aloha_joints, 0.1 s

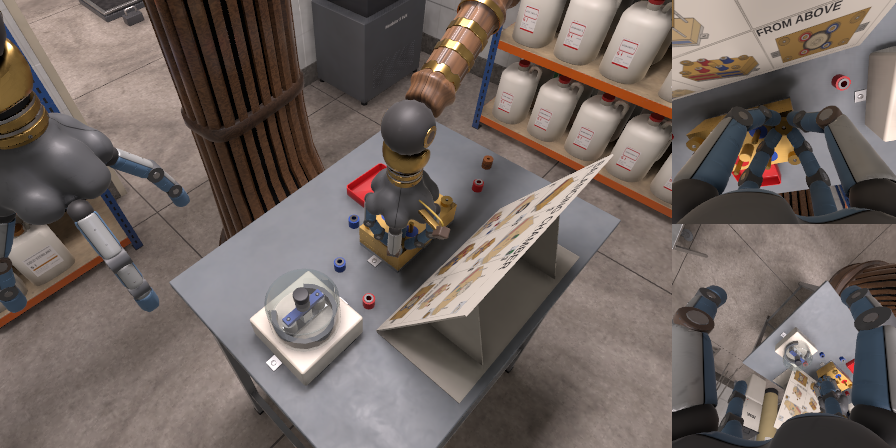R joints 107 106 -84 117 107 -88 -73, 412 -628 372, 0 0 -100, 10 99 0, 195, tips 0 -110 179, 109 0 179, 0 109 179, -109 0 179. L joints -5 94 -116 85 -84 65 23, 583 -210 83, 1 1 -100, 41 -91 0, 19, tips 0 20 178, 20 0 178, -1 -19 179, -19 1 178. Torso joints 405. Base. Camera 868 -687 816, -43 46 -78, 76 65 -5
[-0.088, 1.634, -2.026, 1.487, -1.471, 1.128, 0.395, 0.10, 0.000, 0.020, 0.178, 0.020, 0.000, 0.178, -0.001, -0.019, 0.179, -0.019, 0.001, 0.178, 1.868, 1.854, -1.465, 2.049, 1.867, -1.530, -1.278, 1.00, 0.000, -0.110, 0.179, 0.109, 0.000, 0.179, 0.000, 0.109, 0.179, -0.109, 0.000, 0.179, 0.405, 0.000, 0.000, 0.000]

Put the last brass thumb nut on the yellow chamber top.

[-0.087, 1.635, -2.026, 1.490, -1.474, 1.125, 0.392, 0.02, 0.000, 0.012, 0.174, 0.010, 0.000, 0.173, -0.001, -0.009, 0.173, -0.008, 0.001, 0.173, 1.867, 1.854, -1.465, 2.049, 1.867, -1.531, -1.277, 1.00, 0.000, -0.110, 0.179, 0.109, 0.000, 0.179, 0.000, 0.109, 0.179, -0.109, 0.000, 0.179, 0.405, 0.000, 0.000, 0.000]
